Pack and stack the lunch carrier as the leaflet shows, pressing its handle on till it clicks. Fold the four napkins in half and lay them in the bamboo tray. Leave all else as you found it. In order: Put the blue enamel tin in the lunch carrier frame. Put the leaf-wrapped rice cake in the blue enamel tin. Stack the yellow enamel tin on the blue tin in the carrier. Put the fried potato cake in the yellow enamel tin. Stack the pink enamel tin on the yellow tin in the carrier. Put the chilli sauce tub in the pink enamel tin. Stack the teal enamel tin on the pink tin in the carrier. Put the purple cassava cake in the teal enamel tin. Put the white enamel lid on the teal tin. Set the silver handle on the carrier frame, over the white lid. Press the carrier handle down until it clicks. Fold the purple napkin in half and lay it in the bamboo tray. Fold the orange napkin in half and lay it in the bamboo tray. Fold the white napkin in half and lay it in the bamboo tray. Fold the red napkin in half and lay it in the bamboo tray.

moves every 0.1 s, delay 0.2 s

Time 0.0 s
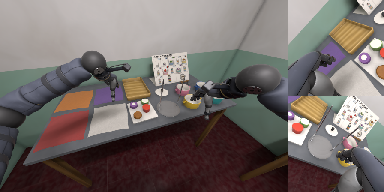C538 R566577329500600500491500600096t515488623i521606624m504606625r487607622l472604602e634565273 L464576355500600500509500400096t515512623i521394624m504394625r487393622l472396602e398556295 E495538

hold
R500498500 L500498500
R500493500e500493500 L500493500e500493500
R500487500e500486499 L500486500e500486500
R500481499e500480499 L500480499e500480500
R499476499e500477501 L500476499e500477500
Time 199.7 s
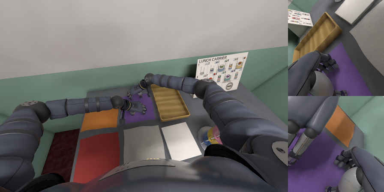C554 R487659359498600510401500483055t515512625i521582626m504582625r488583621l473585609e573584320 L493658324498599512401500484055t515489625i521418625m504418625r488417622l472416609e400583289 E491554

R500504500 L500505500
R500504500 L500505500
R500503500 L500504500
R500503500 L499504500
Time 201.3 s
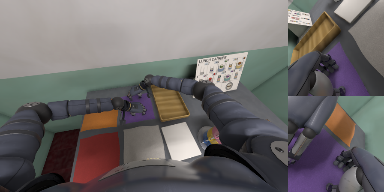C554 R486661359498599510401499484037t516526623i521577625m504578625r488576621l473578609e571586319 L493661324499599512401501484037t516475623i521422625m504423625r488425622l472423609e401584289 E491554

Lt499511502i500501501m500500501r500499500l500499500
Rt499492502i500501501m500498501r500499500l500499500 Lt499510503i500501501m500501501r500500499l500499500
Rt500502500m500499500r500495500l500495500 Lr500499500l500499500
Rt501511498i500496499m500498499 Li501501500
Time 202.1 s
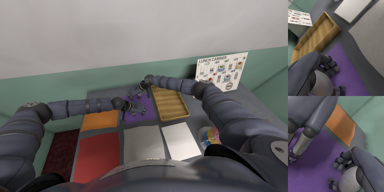C554 R486661359498599510401499483024t516532623i521570625m504571625r488568621l472570610e572586319 L493661324499599512401501484034t515477625i521428625m504429625r488428622l472426609e401584289 E491554

Ri501504501 Lt501483496i500510498m500505499
Rt499489503i500502502m500499501r500501500l500501500 Lt500491498i500508499m500503500r500502500
Ri500502501r500499500l500499500 Lt500494498i500509498m500503499r500503500l500502500
Rt500501501i500499501m500496500r500496500l500496500 Lt500499500i500506499m500502500l500503500
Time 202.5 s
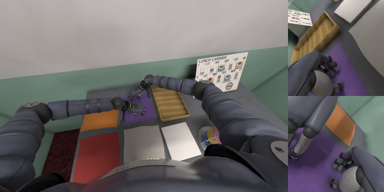C554 R486661359498599510401499484023t515529624i521566625m504569625r488569621l472571610e571586319 L493661324499599512401501484018t516465622i521431625m504432625r488434622l472432609e401584289 E491554

Rt500506499i500499500m500498500r500494500l500494500 Lt500497500i500507499m500503500r500502500
Rt501513497i500495499m500497499r500494500l500494500 Lt500496499i500506499r500502500
Rt501517495i500492498m500496498r500495500l500495500 Lt500495499i500507499m500503500r500503500l501502500
Rt500496501i500500501m499500500r500502500l500502500 Lt499513504i500498502m500499501r500497500l500497500
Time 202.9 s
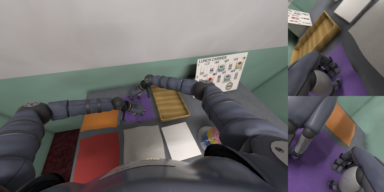C554 R486661359498599510401499484023t515528625i521565625m504566625r488565621l472567610e572586319 L493661324499599512401501484009t516460621i521436624m504435624r488437622l472435609e401584289 E491554

Rt499493502i500501500m500501501r500498500l500498500 Lt499511504i500496501r500502500l500502500
Rt500497501i500499499m500500501 Lt499511503i500499501m500500501r500499500l500499500
Rt501510497i500495498m500497499r500496500 Li500499501m500501500
Lt500499500i500499501r500503500l500503500
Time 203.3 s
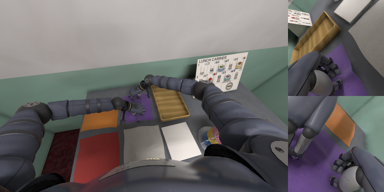C554 R486661359498599510401499484016t515533624i521563625m504565625r488562621l472564610e572586319 L493661324499599512401501484015t515467624i521437625m504436625r488438622l472435609e401584289 E491554

Rt501510497i500493499m500497499 Lt501491498i500502499m500502499l500504500
Rt501506498i500495499m500497499l500499500 Lt502484495i500505498m500504498
Ri500495499r500499500 Lt501484495i500507498
Rt500504499i500494499m500498500l500498500
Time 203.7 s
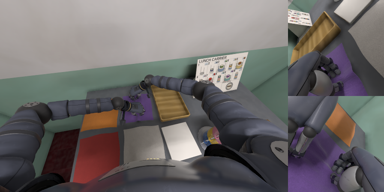C554 R486661359498599510401499484002t516543621i521560624m504561624r488559621l472562610e572586319 L493661324499599512401501484010t516463623i521438625m504438625r488441622l472438609e401584289 E491554

Rt500504499r500499500 Lt500496499r500501500l500501500
Rt500504499m500498500r500498500l501498500 Lt501496499m500502500
Rt500505499i499493498m500497500 Li500506498r500502500l500502500
Rr500498500l500498500 Lm500502500
Rt501506498r500498500 Lt501495498i499507498m500502500
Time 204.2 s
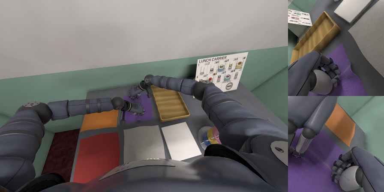C554 R486661359498599510401499484000t516545620i521559625m504559624r488558621l472559610e572586319 L493661324499599512401501484000t516454620i521440624m504441624r488442622l472440609e401584289 E491554

Rt501506498i500492498m500498500r500498500l500498500
Rm500498499 Lr500501500l500501500
Rm500498499r500499500l500498500 Lm500502499
Rt501506498i500492497m500498499r500498500
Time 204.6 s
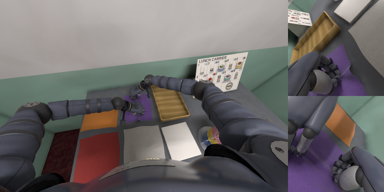C554 R486661359498599510401499484000t516546621i520558625m504557624r488555621l472557610e571586319 L493661324499599512401501484000t516454621i521441624m504441624r488443622l472441609e401584289 E491554

Rt501506498 Lt501496499m500501500
Ri500493498 Lt499509504i501498502m500500502r500504500l500504500
Rm500499500l500499500 Lt499507504i501500502m500501502r500506500l500505500
Lt500504503i501501501m500503501l501506500
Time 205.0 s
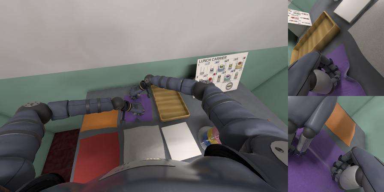C554 R486661359498599510401500484000t516548621i521556624m504555623r488553621l472555610e572586319 L493661324498599512401500484000t516453620i520443624m504443624r488444622l472442609e401584289 E491554

Rm500498500r500499500 Lt500499501i500503501m500505500r500506499l501506500
Rt501506497i499492497 Lt500497501i500504501m500505500
Rl500499500 Lt500496500i500504500m500505500
Lt500495500i500506499m500505500r500501500
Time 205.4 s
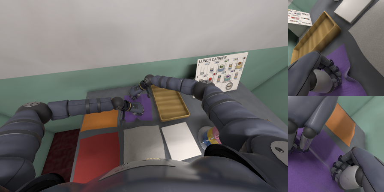C554 R486661359498599510401499484000t516548621i521556625m504554624r488552621l472554610e571586319 L493660325499599512401501484000t515458625i521446626m504448625r488452621l472450610e401584289 E491554

R500500501500500500500 L500500501500500500500t501496499i500504499m500501500
Rt501507498 Lt501490496i499508497m500502498
Lt502481493i499513495m501506497
Lt502479492i499514495m501507497
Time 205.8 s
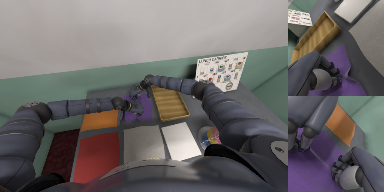C554 R486661359498599510401499484000t515548620i521556625m504554624r488552621l472554610e572586319 L493660324499599512401501484000t515457625i521447626m504450626r488453621l473451609e401584289 E491554

Rm501498499r500499500
Ri499492497l501499500
hold
Rt500496503i500497500m500498501r500496500l500495500
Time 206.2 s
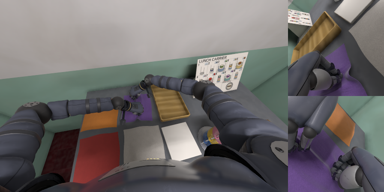C554 R486661359498599510401499484000t515548621i521556625m505554624r488551621l472553610e572586319 L493660325499599512401501484000t514455625i523450626m504451625r488453621l473451609e401584289 E491554

hold
Ri500496500m499497501
R500501499t500501501i500494500m500496500
Rt500503500m500495500
Ri500493498m500495500
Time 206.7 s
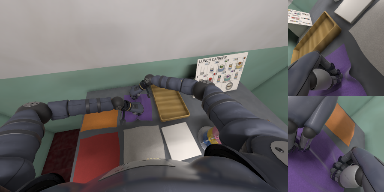C554 R486661359498599510401499484000t515544624i521555626m504552625r488548622l472549610e572586319 L493660325499599512401501484000t514455625i523450626m504451625r488453621l473451609e401584289 E491554

Rt501507498m500498499
Rt502514495i499491497m500496498
Rt502521493i498489496m501495497
Rt503520492
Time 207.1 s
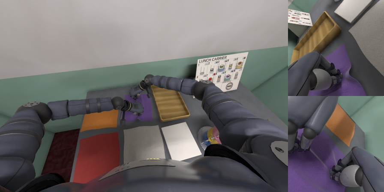C554 R486661359498599510401499484000t514543625i522551626m504549626r488547621l472548610e572586319 L493660325499599512401501484000t514455625i523450626m504451625r488453621l473451609e401584289 E491554

hold
Rt503520492i499488495m500494497
hold
hold
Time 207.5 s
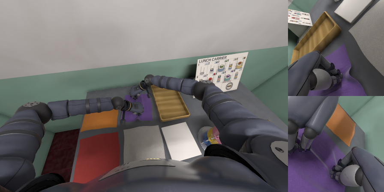C554 R486661359498599510401499484000t514545625i521551626m504548626r488547621l472548610e572586319 L493660325499599512401501484000t514455625i523450626m504451625r488453621l473451609e401584289 E491554

hold
Rt503518493
hold
hold
R500501500
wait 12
R501498499 L499498499
R501495499500500499500 L498496499500500501500
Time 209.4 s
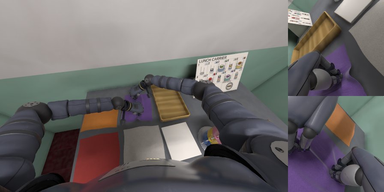C554 R486661359498599510401499484000t514546624i523551626m503548626r488547621l472548610e572586319 L493660325499599512401501484000t514455625i523450626m504451625r488453621l473451609e401584289 E491554

R500492500 L498493500
R500491500 L499491500
R500490500 L500491499
R500490500 L501491500
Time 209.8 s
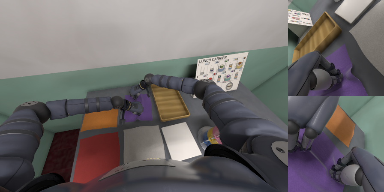C554 R487658359499600510401500484000t514547624i523551626m503548626r488547621l472548610e572585319 L492658324498599512401500484000t514455625i523450626m504451625r488453621l473451609e400583289 E491554

R500492500 L500492500t501500500i498500500m500499500r500496500l500498500
R500493500t501499500i498498499m501501500r500502500l500501500 L500493500t500502500i499500500m500498500l500496500
Rt501497500i498499500m501502500r500504500l501504500 L500496500t500502499i499500500
Rr500503500 Lt500500499
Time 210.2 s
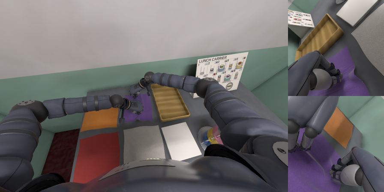C554 R487655359499599510401500484000t514546624i523551626m503548626r488547621l472548610e574583320 L492655324498599512401500484000t514457625i522448626m504450626r488451621l473450609e399581289 E491554

Lt500498499i500502499m500501500
Rt501502499i500497499 Lt501496499i500503499
Lt501495499
Lm500501499
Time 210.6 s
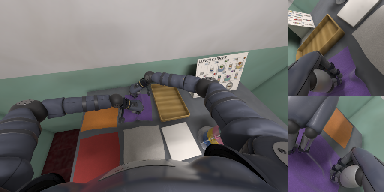C554 R487654359499599510401500484000t514543625i521552626m504550625r488551621l473552610e574582320 L492654324498599512401500484000t514458625i522449626m504449626r488449621l473447609e399581289 E491554

Li499503499
Rt500502499 Lt501497499
hold
Li500502499
hold
Lt501496499i500502499
Li499503499
Ri500498499
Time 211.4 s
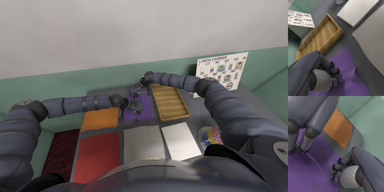C554 R487654359499599510401500484000t514543624i522552626m504550625r488551621l473552610e574582320 L492654324498599512401500484000t514457625i522448626m504450625r488449621l473447609e399581289 E491554

hold
Rm500500499 Li500503499
hold
Rt500503498
hold
Rt500503499
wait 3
Rt500502499
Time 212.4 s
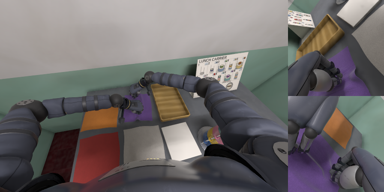C554 R487654359499599510401500484000t514544624i522552626m504550624r488551621l473552610e574582320 L492654324498599512401500484000t514457625i522448626m504450625r488449621l473447609e399581289 E491554

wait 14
R501500500499501500500t500501499i500499500m500501501r500502500l499502500 L500500500499501500500t500498499i500501500m500500499r500499500l500499500
R502500500499502500500t499489501i501510502m499511502r499511502l498510502 L499500500498502500500t500508500i501492501m500490501r499489502l498491501
R502500501498502500500t499472501i502527502m499526502r499525502l499520502 L499500500498502500500t500523501i501476502m500477502r499476501l498480502
R502501501498502500500t500465501i500530501m500528501r500527500l499527501 L499500500498502499500t500530500i500472499m500476500r500473500l500471500
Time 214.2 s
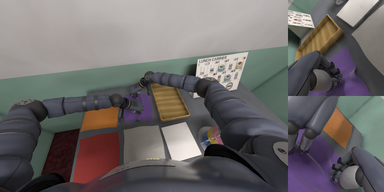C554 R487654359499600509401500485000t514543623i522553626m504550625r488552621l472554610e574582320 L492654324498599511401500485000t514458624i522447626m504449625r488448621l473447609e399581289 E491554

R501501500498502500500i499525498m501518499r501518499l501522499 L499501500498502499500t501523500i499476498r501483499
R502500500499503500500t501487499i498511497m501513498r501511499l501515497 L498501500498502500500m500488499r501489499l501488498
R502500500499503500500i499504498m500507499r500507499l502506498 L499500500498503500500i499495498l501496499
R502501501498502499500t500499500l501504499 L499500500498503500500
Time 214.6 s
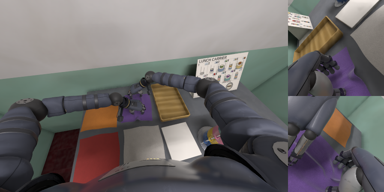C554 R488654359499600506401500488058t514509624i522584627m504579626r488580622l471583611e574583320 L492654324499600508401500488049t515486625i522420626m504424625r488421622l472417610e400580290 E491554

R501501500498502499500 L499500500498502500500
R501500500499502500500t500501500r500501500 L499501500498502500500
R502500500499502500500t501501500i499499500 L499501500498502500500
R502501500498503500500t501501500l500501499 L499500500498502500500
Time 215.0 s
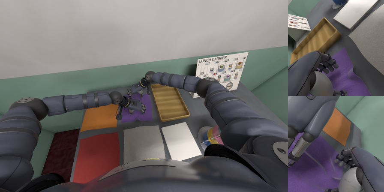C554 R488655359500600504400500491064t514507624i522586625m504585625r487585621l472588610e574583320 L491654324499600505400500492055t515488625i521418625m504418625r488417622l472415609e400579290 E491554

R502501500498503500500l500500499 L499500500498502500500
R502500500498502500500 L499501500498502500500
R501500500498502500500 L499501500498502500500
L499501500498502500500
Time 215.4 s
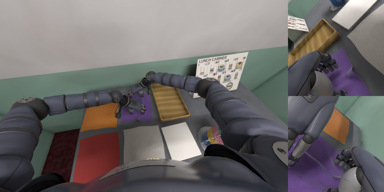C554 R489655359500600502400500495062t515508624i521585625m504585625r488586622l473588609e575583320 L491655324500600502400500495056t515488625i521418625m504418625r488417622l472415609e401579291 E491554

R500501500l500500501
hold
hold
R500501500l500499500 L500501500
